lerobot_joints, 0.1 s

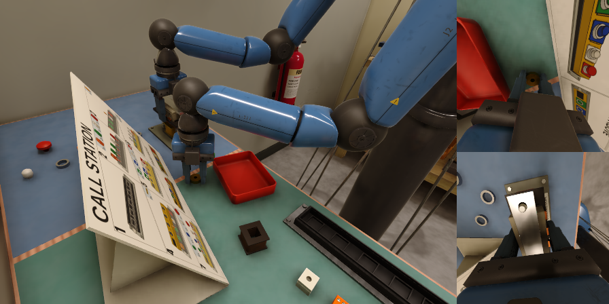R joints -15 27 75 0 -102 -117, 577 -81 85, 0 0 -100, -74 -67 0, 58. L joints -13 8 90 0 -98 105, 479 126 15, 0 0 -100, 100 4 0, 28. Torso joints 800. Base. Camera 404 579 440, -1 -80 -60, -100 -2 5
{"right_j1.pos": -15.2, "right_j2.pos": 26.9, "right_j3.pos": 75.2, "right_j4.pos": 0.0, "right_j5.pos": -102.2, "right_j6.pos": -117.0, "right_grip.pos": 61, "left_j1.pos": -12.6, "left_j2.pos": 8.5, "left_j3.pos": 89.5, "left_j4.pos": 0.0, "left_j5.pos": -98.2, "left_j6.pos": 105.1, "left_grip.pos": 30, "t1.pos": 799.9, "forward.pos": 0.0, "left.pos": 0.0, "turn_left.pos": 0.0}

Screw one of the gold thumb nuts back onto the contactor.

{"right_j1.pos": -15.2, "right_j2.pos": 26.8, "right_j3.pos": 75.1, "right_j4.pos": 0.0, "right_j5.pos": -102.0, "right_j6.pos": -117.2, "right_grip.pos": 51, "left_j1.pos": -12.6, "left_j2.pos": 8.5, "left_j3.pos": 89.5, "left_j4.pos": 0.0, "left_j5.pos": -98.2, "left_j6.pos": 105.1, "left_grip.pos": 1, "t1.pos": 799.7, "forward.pos": 0.0, "left.pos": 0.0, "turn_left.pos": 0.0}
